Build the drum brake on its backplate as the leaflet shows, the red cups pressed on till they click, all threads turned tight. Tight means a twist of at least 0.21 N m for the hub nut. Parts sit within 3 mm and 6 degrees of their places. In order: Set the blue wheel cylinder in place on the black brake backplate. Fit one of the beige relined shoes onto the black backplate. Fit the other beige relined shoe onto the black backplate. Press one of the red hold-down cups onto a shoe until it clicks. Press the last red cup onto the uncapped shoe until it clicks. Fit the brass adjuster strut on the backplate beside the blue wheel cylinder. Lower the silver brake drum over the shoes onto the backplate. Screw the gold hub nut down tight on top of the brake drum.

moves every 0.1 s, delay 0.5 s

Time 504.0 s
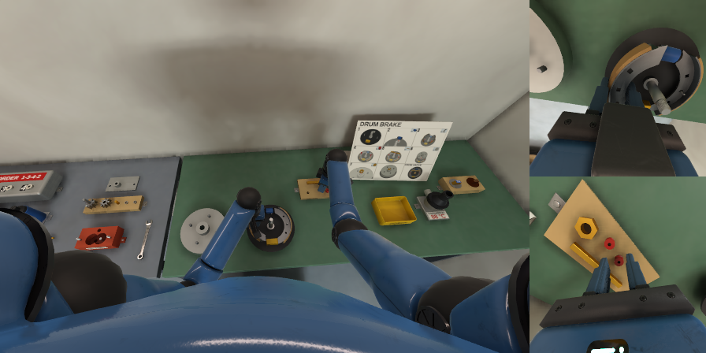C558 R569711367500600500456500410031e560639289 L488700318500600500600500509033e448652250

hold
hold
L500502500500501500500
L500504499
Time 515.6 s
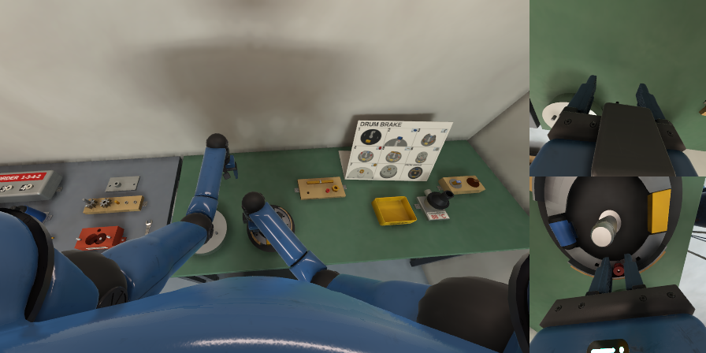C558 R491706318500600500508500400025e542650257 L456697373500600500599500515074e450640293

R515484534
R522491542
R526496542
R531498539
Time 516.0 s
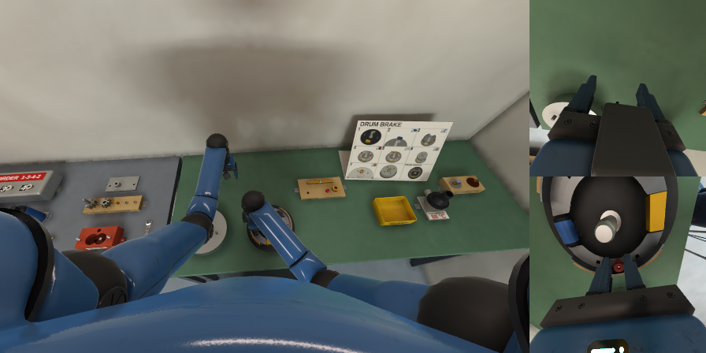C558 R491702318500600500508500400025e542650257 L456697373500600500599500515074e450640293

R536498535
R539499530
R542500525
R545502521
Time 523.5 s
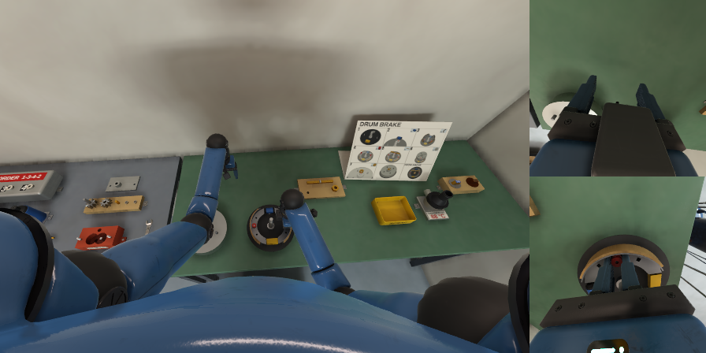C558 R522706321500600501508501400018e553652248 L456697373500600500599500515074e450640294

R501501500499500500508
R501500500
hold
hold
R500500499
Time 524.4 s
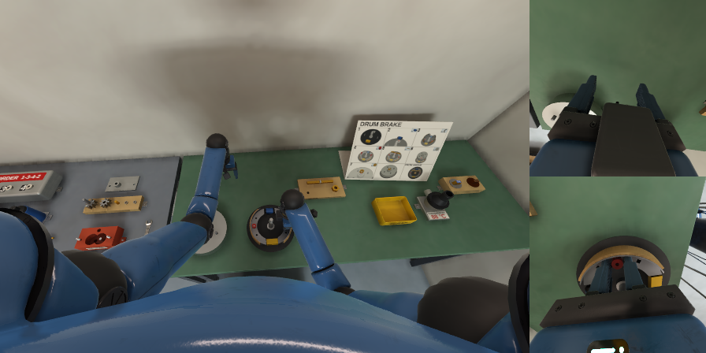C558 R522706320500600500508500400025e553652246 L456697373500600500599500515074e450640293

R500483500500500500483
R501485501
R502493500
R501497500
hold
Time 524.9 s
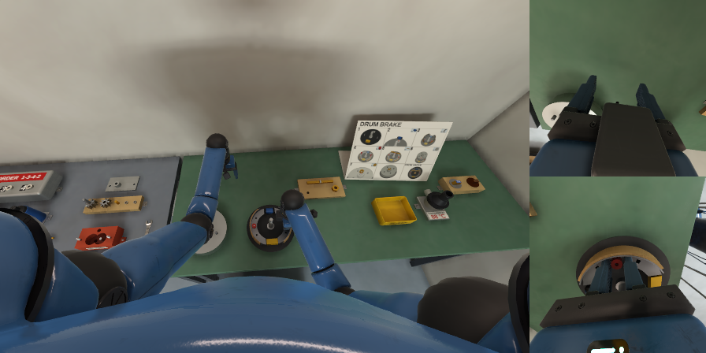C558 R522707320500600500508500400025e553652246 L456697373500600500599500515074e450640293

R500500500
hold
hold
hold
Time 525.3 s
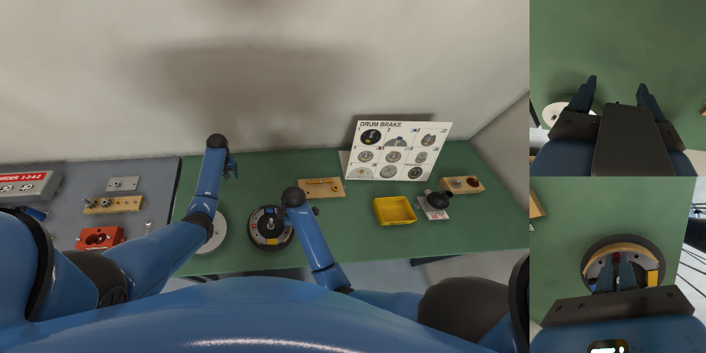C558 R523701320500600500508500400006e553652247 L456697373500600500599500515074e450640293

R500503500
R500506500
R501507499
R500507499
R500510500
R500513500
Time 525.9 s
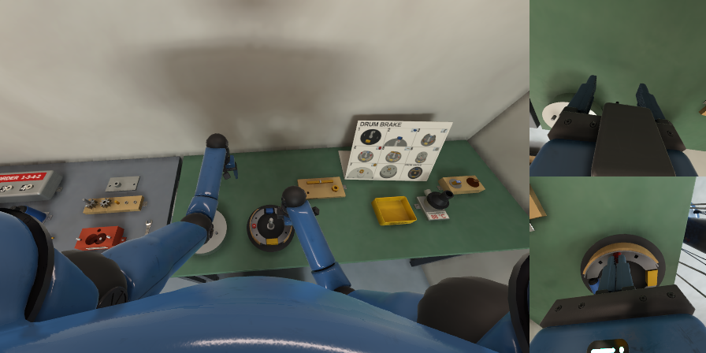C558 R523701320500600500508500400005e553652247 L456697373500600500599500515074e450640293

R501515500
R501515500
hold
hold
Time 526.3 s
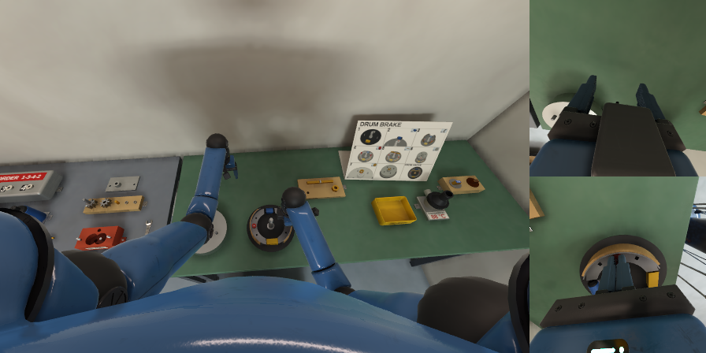C558 R523703321500600500508500400005e553652247 L456697373500600500599500515074e450640294

R501502500
R503489503500500501521
R511481517
R520482530500500500500
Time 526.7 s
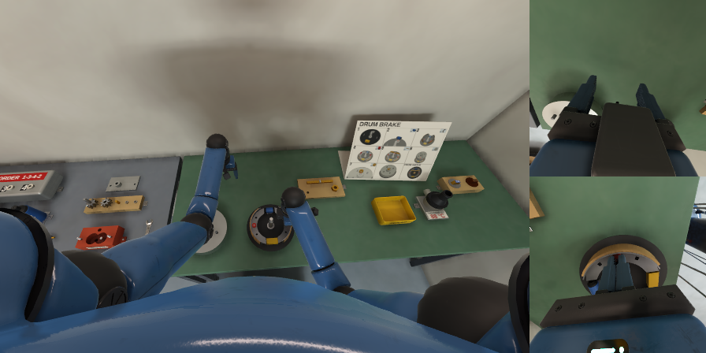C558 R523703322500600501508501400005e553652248 L456697374500600500599500515074e451640295

R526490538
R528497541
R528502542
R527505543500501500500
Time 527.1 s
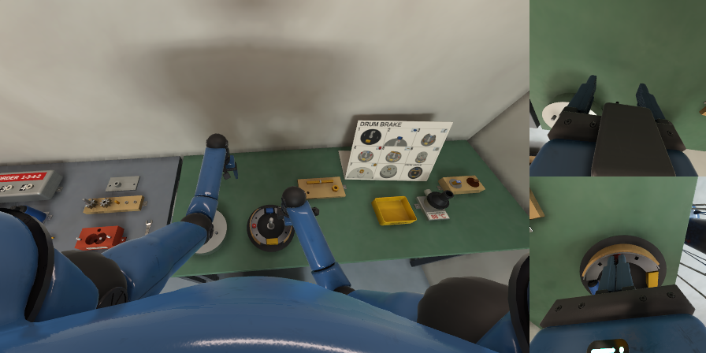C558 R524701321500600500508500400005e553652247 L456697373500600499599500515074e450640293

R527507542
R528509541
R528510540
R527510540501501499500
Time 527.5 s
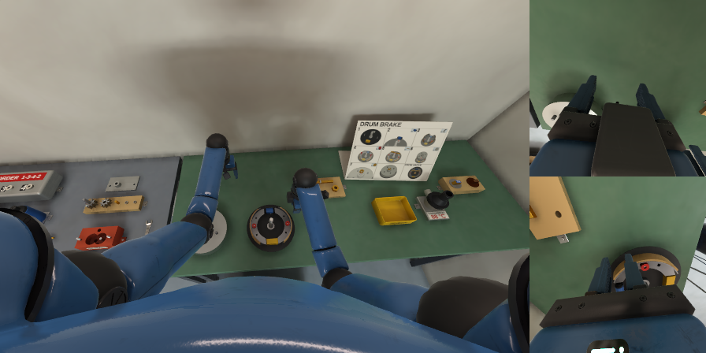C558 R534696337500600500508500400026e551650260 L456697373500600500599500515074e450640294

R525511538
R522512535
R517513528
R512512519
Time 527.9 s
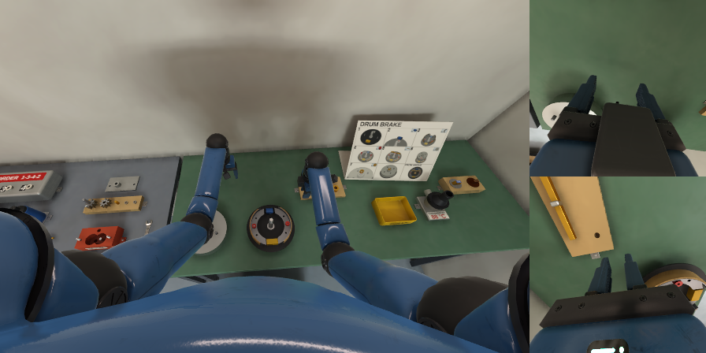C558 R546700355499600499507499400026e552645276 L456697373500600500599500515074e450640293

R506511510
R502509503
R500506500
hold
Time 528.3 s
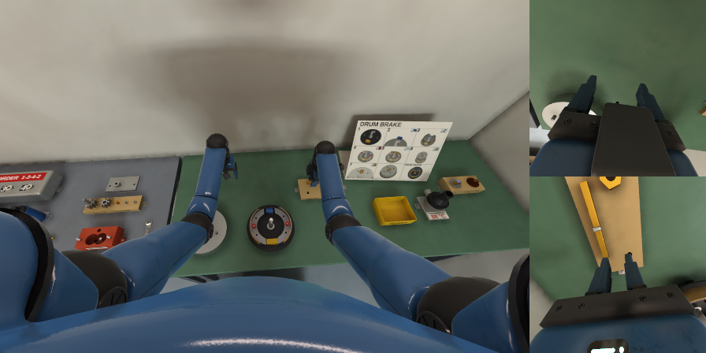C558 R558705372500600499506499400026e556636293 L456697373500600500599500515074e450640293

R500501500
hold
R500500500
hold
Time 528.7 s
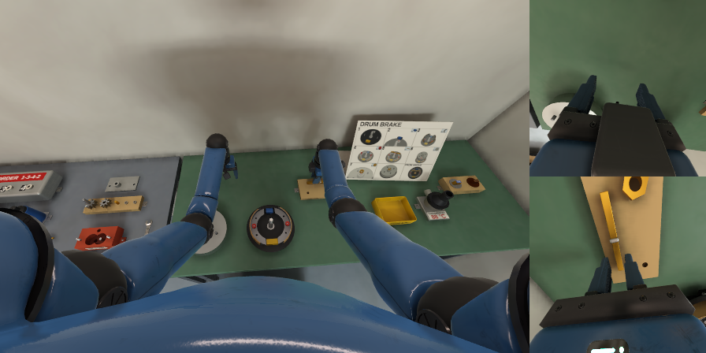C558 R561710378500600499506499400026e557630301 L456697373500600500599500515074e450640293

R500500500
R500506499500499500500
R500512499
R500513500
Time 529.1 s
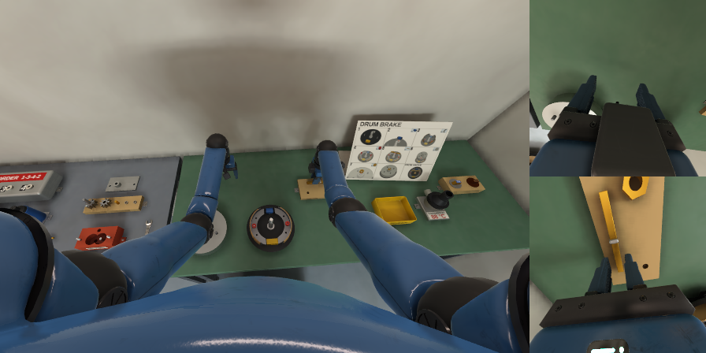C558 R561711378500600500506500400026e557630301 L456697373500600500599500515074e450640293

R500511500
R500507500
hold
hold
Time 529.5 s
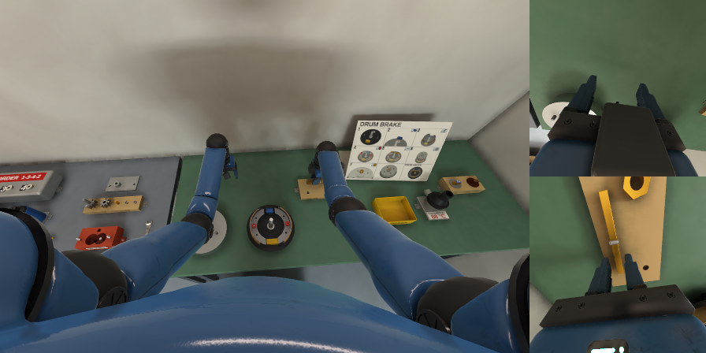C558 R561713378500600500507500400026e558630302 L456697373500600500599500515074e450640293

R500499499500499500473
hold
hold
R500501500
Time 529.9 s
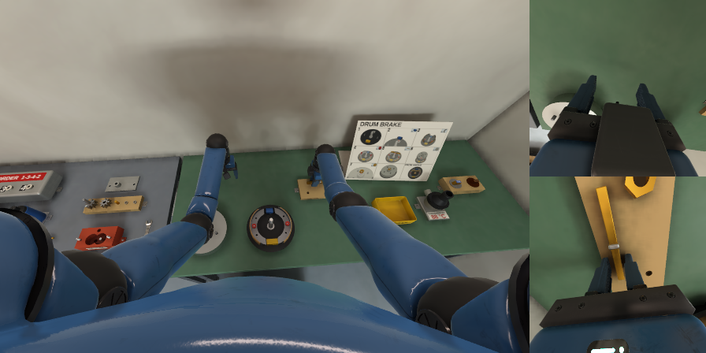C558 R561717378500600500507500400026e558627304 L456697373500600500599500515074e450640293

hold
hold
hold
hold
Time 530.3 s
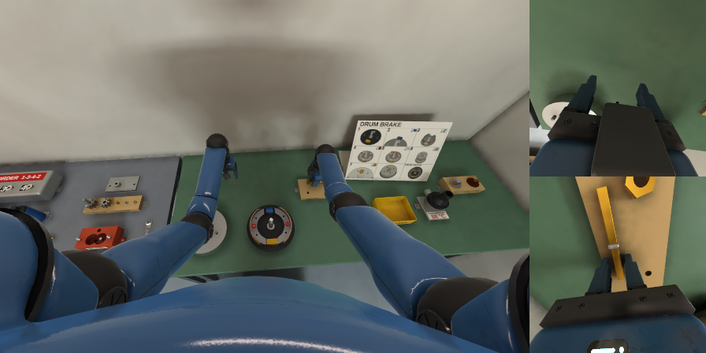C558 R561717378500600500508500400023e558627304 L456697373500600500599500515074e450640293

R500493499
R500485500
R500474500
R500468499
R500473499
R500482500
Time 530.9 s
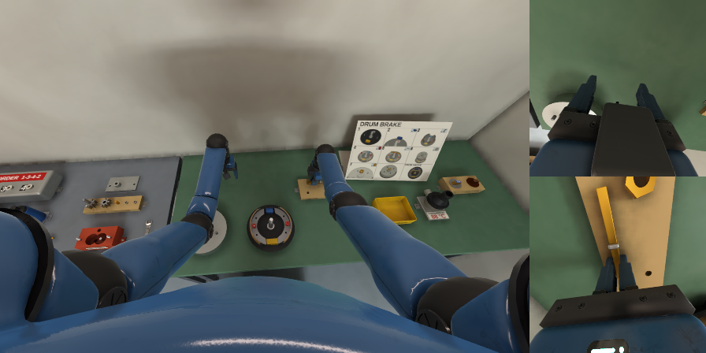C558 R561717378500600500508500400011e558627305 L456697373500600500599500515074e450640293

R500491501
hold
hold
hold
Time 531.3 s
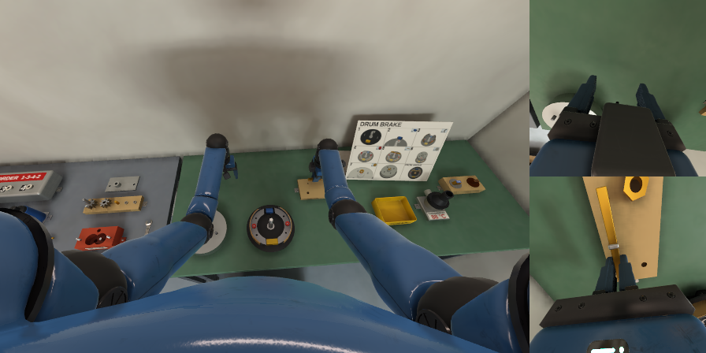C558 R561707378500600500508500400011e557631299 L456697373500600499599500515074e450640293

R500499499 B500500501
B496496507
B490490520
B483483534
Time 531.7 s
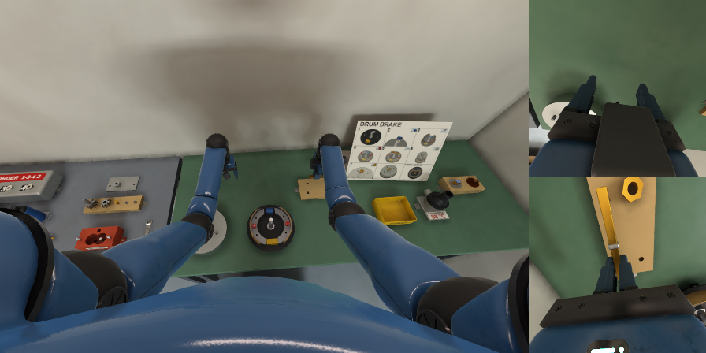C558 R561702378500600500508500400011e557632299 L456697373500600500599500515074e450640293

B477477547
B473471557
B470467564
B468465568
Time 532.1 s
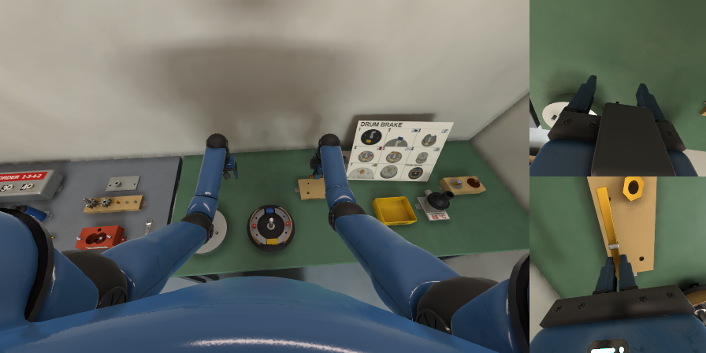C558 R561702377500600499508499400011e558632298 L456697373500600499599500515074e451640293

B467464571
B468465570
B470467566
B473471559
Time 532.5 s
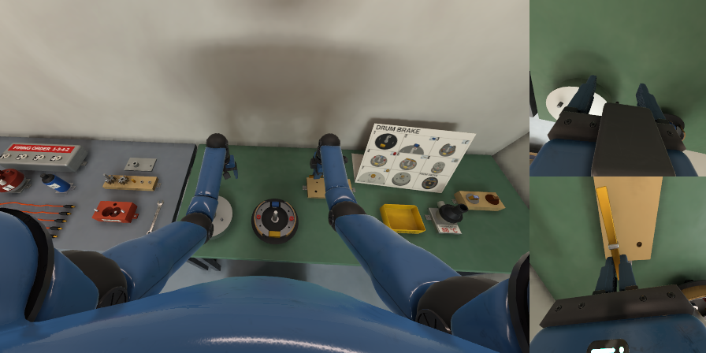C558 R561702377500600499508499400011e558632298 L457697373500600499599500515074e451640293

B477476549
B482482537
B489489524
B495496511
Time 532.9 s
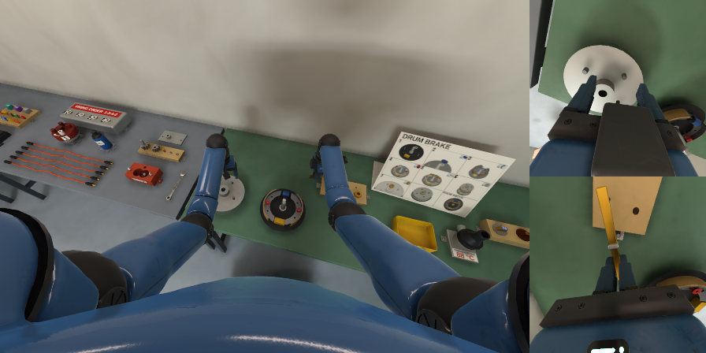C558 R561702378500600500508500400011e557632299 L456697373500600500599500515074e450640294

hold
hold
hold
hold
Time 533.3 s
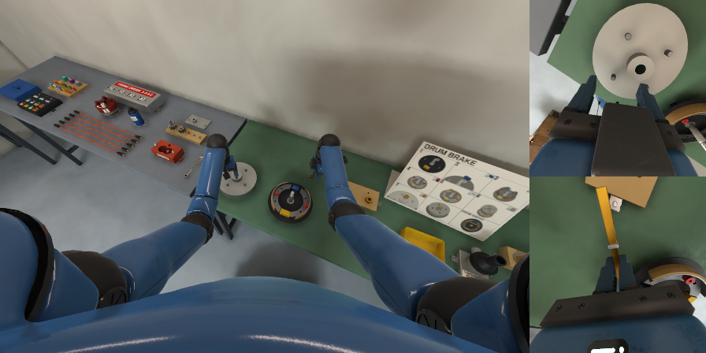C558 R561702378500600500508500400011e557632300 L456697373500600500599500515074e450640294

hold
hold
hold
hold
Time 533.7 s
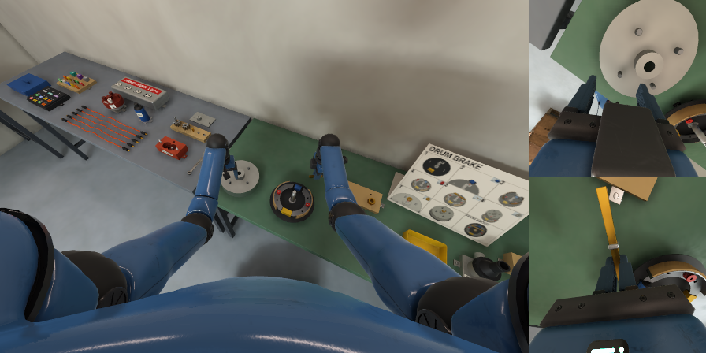C558 R561702377500600499508499400011e558632298 L456697373500600500599500515074e450640293

hold
R490491496500503500500
R481482490500507500500
R474481486500511500500
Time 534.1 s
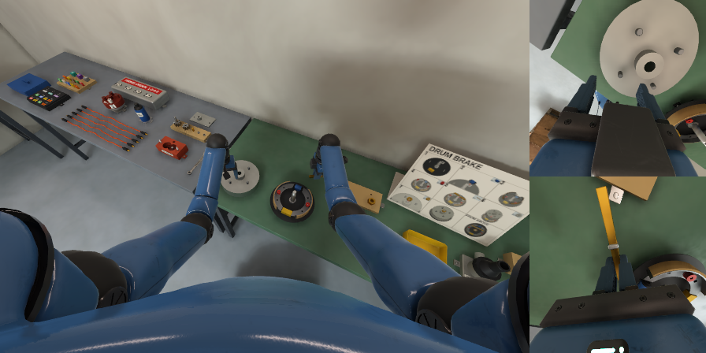C558 R561702378500600500508500400011e557632299 L456697373500600500599500515074e450640294

R470484484500515500500
R470490484500517500500
R471495486499517500500
R471499487499517500500
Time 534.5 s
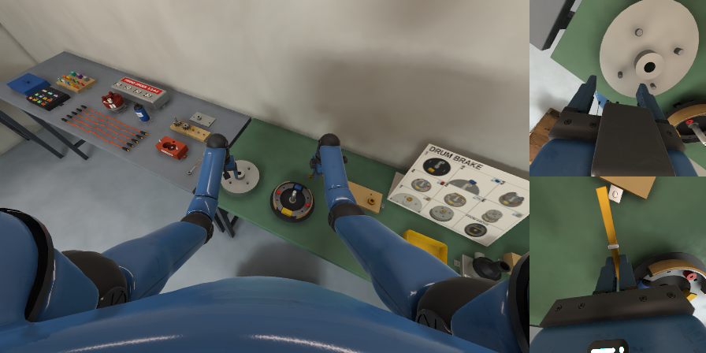C558 R560701377500600500506500400011e557633297 L456697373500600499599500515074e450640293

R471502487500516500500
R472504486500513500500
R474506486500511500500
R481510490500507500500
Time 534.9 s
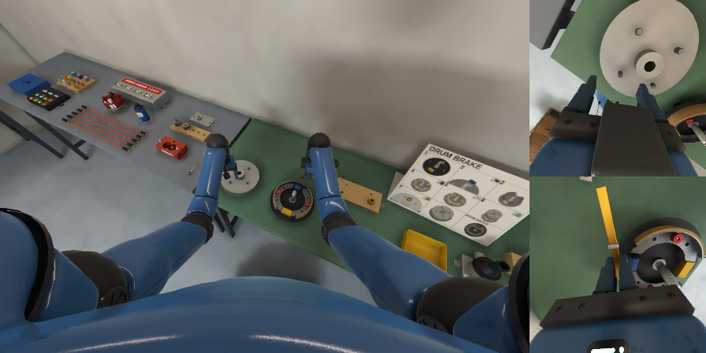C558 R547694371500600500484500401011e552638291 L456697373500600500599500515074e450640294

R489515494
R495514498
R499510500
R500505500
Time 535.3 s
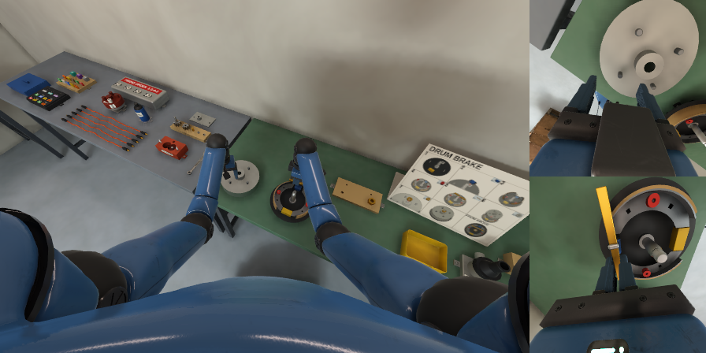C558 R534695365500600500461500408011e547640286 L456697373500600499599500515074e450640293

R500502500
hold
hold
hold
